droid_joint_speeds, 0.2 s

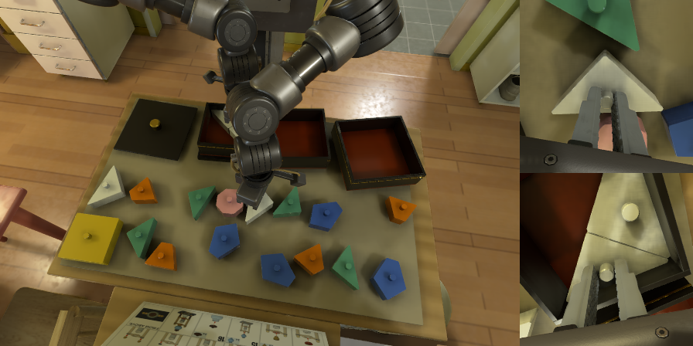R joints 112 -3 -112 108 -61 14 123, 425 8 76, 0 1 -100, -97 23 0, 18. L joints 105 -3 -126 65 -62 29 51, 618 62 54, 0 0 -100, 95 -32 0, 12. Torso joints 642. Base. Camera 884 85 696, -46 -3 -89, -8 100 1

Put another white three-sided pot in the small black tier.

[0.24, 0.09, 0.19, 0.06, -0.10, 0.26, 0.02, 0.84, 0.07, 0.01, 0.03, 0.03, -0.04, 0.03, 0.00, 0.92, 0.000, 0.000, 0.000, 0.00]
